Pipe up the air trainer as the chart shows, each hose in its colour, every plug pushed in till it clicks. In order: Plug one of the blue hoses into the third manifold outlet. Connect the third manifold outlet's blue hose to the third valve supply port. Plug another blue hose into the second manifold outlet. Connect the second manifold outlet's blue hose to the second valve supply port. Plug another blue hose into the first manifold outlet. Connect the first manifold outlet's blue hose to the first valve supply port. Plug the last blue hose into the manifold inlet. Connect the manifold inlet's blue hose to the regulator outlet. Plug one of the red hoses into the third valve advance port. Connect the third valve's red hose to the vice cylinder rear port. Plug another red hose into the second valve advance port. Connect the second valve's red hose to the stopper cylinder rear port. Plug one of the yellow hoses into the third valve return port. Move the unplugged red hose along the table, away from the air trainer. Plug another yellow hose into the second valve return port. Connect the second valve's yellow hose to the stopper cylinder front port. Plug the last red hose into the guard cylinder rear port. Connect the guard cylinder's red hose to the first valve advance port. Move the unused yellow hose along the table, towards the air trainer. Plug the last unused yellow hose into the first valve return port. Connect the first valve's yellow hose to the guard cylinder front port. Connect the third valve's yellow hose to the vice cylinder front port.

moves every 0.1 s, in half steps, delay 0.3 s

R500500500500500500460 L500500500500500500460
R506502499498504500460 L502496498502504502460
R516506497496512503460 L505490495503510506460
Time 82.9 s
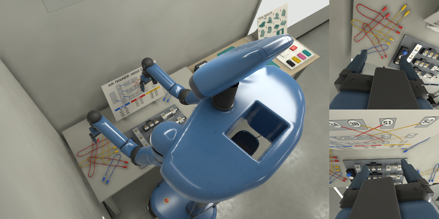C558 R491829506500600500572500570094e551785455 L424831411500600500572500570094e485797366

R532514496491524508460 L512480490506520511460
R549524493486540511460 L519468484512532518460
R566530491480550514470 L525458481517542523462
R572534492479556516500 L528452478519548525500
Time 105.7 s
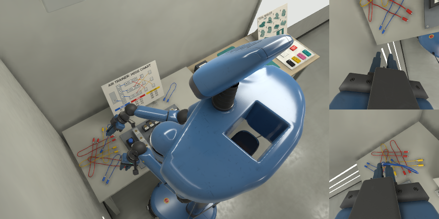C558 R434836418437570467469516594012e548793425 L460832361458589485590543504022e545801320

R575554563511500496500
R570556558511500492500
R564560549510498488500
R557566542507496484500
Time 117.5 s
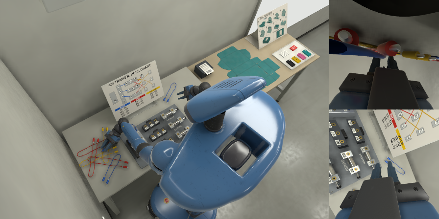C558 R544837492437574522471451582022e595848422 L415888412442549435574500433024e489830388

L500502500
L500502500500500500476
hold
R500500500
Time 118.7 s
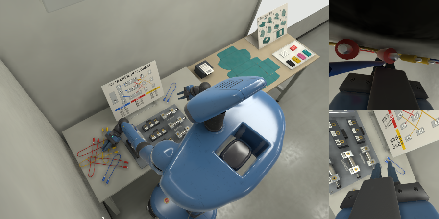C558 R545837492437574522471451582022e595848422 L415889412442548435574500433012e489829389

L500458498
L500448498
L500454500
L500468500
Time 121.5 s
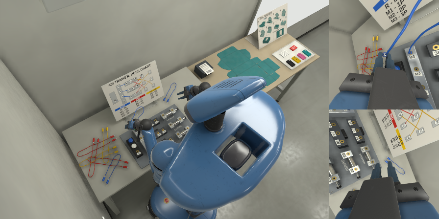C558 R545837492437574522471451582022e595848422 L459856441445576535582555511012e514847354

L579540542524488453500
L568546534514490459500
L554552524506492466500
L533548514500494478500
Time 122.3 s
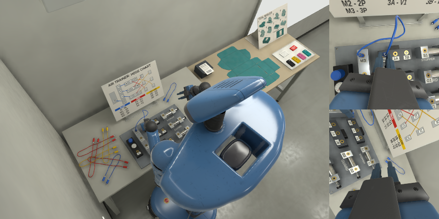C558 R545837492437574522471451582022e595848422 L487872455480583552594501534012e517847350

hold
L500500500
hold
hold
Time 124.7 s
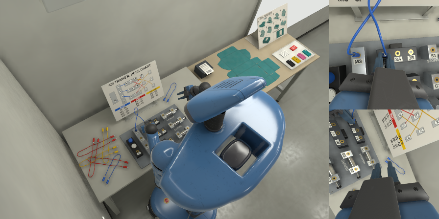C558 R545837493437574522471451582022e595848422 L487881456480583552594500535012e517848348

hold
hold
L500500500
L501494496
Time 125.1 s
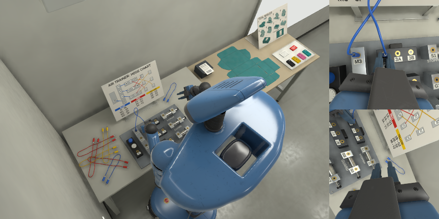C558 R545837492437574522471451582022e595848422 L487881456480583552594500535012e517848349

L504484491
L507470482495500497500
L511454471489500496500
L512438465482500493500
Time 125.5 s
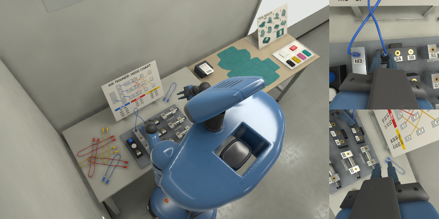C558 R545837493437574522471451582022e595848422 L487880455481583552594500535022e517848348

L514426465476500490500
L511416471478500492500
L508412480482500493500
L508414488496510489500
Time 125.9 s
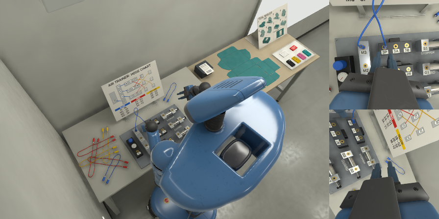C558 R545837492437574522471451582022e595848422 L489869448484588544594500535022e517847350

L510420500514526477500
L509426506530536468500
L507428505542538463500
L502426500549536468500
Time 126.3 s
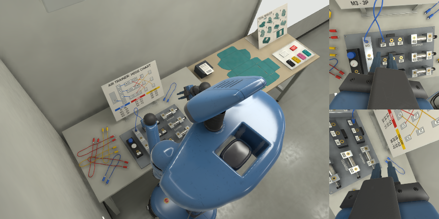C558 R545837493436574522471451582022e595848422 L492850445494592539595494529022e513846361

L494424491553530478500
L477428476553522492500
L457436455550514507500
L437454435545508524500
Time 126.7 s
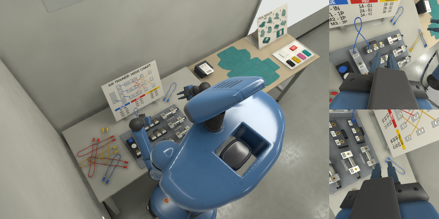C558 R544837492437574522471451582022e595848422 L493834445528573563594467496022e508845360

L419478420538500540500
L412494413526494550500
L409502409513490557500
L409508408497490560500
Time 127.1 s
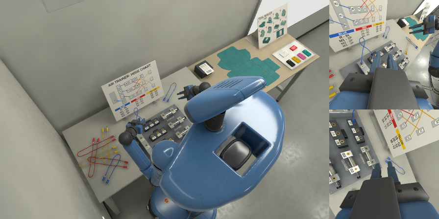C558 R545837492436574522471451582022e595848422 L481822434530550582595482476022e509847351

L412510411483492558500
L419516416471494552500
L426526423462498546500
L440536434460498538500
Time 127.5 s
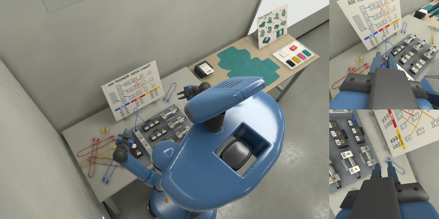C558 R545837492436574522471451582022e595848422 L462822414504552586595524481022e514848344

L456544451464498527500
L474546468475498517500
L489540486
L497530494
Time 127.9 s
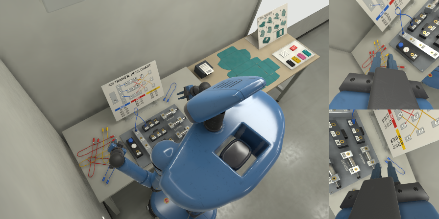C558 R544837492437574522471451582022e595848422 L447828398483569570584548473022e509847344

L500520498
L498510500
hold
hold
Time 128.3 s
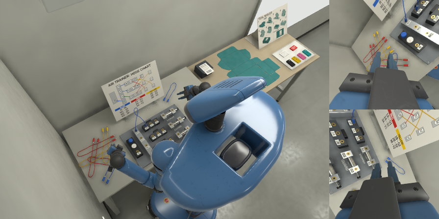C558 R545837492437574522471451582022e595848422 L445836395479574564581550469022e513848343

hold
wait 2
R500496500 L500496500
R500484500e500484498 L500482500e500484500
R500466500e501466496 L502466500e500466500
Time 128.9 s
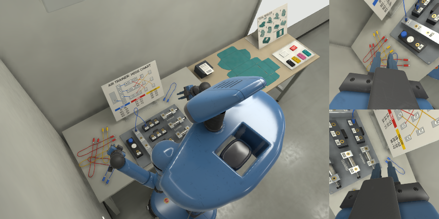C558 R545837492437574522471451582022e595848422 L445837395479574564581550469022e514848343

R500454500e500458500 L502454498e498458500
R502448498e499458506 L502448498e490458502
R502452498e499460504 L500452500e492460502
R500460500e500460500 L498460502e498460500
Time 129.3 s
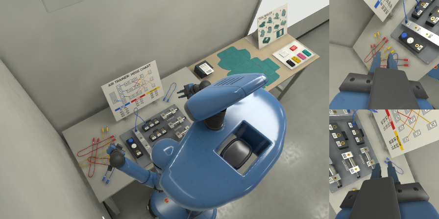C558 R544832493437574522471451582022e595844422 L445832395479574564581549469022e514844343

R498468502e502460491 L500470500e506460499
R500482500e504468487 L500482500e512468498
hold
hold
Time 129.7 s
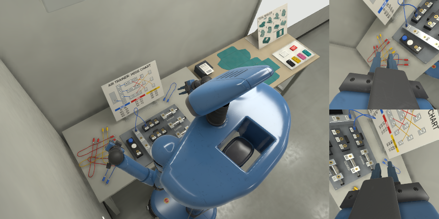C558 R545821492437574522471451582022e594835424 L445822395479574564581550469022e513835344

hold
hold
R500500502500502500511
R511506502498506498500
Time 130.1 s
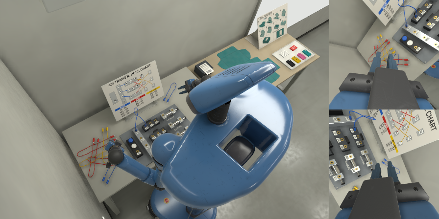C558 R545820492436574522471451582022e595831422 L445820395479574564581550469022e514831343

R525514503497512493500
R547526509493524487500
R568540515488534482500
R583550519486542478500
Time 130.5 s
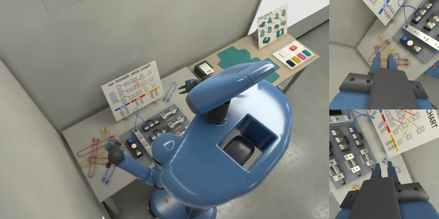C558 R546821493438575524473452584022e595831421 L445820395479574564581550469022e514831343

R589554520485546476500
R593556517485548474500
R595556516483546473500
R595556516483546473500
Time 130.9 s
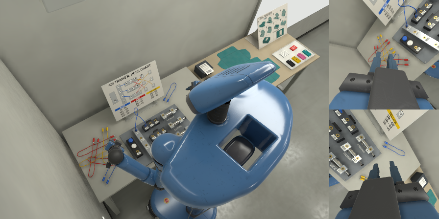C558 R562831496457585531492462592033e596831417 L445820395479574564581550469022e514831343

R594556514483546473500
R594554514482544471500
R594552514480542471500
R596552512480542471500
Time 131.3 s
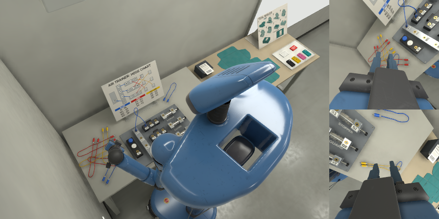C558 R583843500485595529519474595033e596831415 L445820395479574564581550469022e514831343

R596552510478542470500
R593552509478540470500
R591550509476538468500
R591548509473536466500
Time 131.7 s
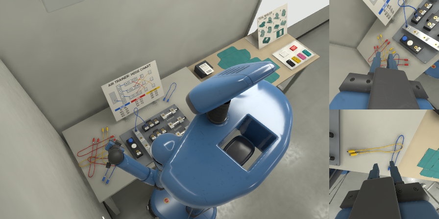C558 R603855502513598514544481588033e596831420 L445820395479574564581550469022e514831343

R591548507469534467500
R585546506467530468500
R574544506464526472500
R555544502463518479500
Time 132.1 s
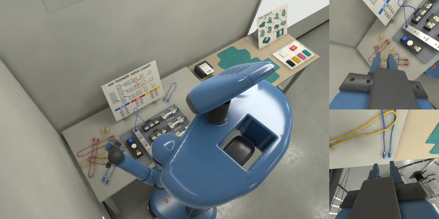C558 R624866504536592488563485576033e597830431 L445820395479574564581550469022e514831343

R535544499465510486500
R516540497473504495500
R504534497482500501500
R500524498492500502500
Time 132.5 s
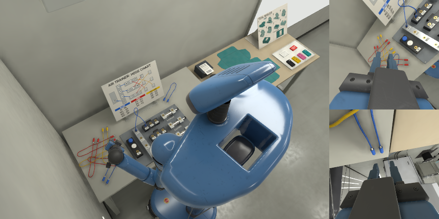C558 R638877504547577457574492567033e600825448 L445820395479574564581550469022e514831343

R500514500
hold
hold
hold
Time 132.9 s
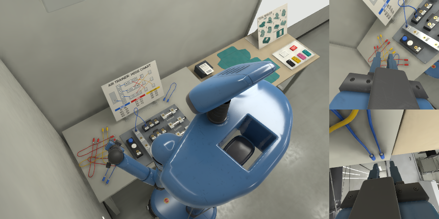C558 R639884504547571447575500567033e601821458 L445820395479574564581550469022e514831343

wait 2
R500502500498500498491
R500506500493500495500
R500508500490500492500
R500508500490500490500
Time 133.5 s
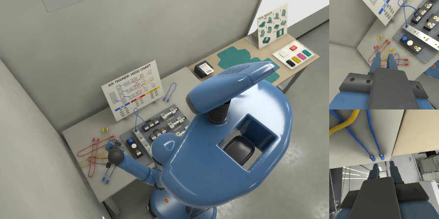C558 R639884504547571448574500567033e601821458 L445820395479574564581550469022e514831343

R500506500490500492500
R500506500493500493500
R500510500
R500510500
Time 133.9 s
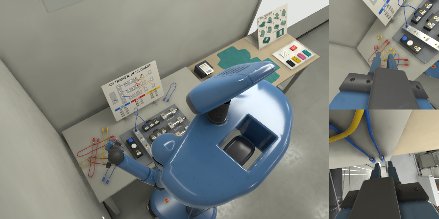C558 R639886504551564443574500567024e601818463 L445820395479574564581550469022e514831343

R500510498
R500510500
R500510502
R500508500
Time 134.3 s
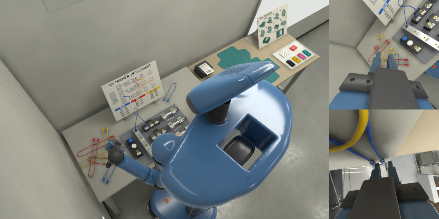C558 R639888504553561441575500567024e601816467 L445820395479574564581550469022e514831343

hold
hold
R502500500500500500476
hold
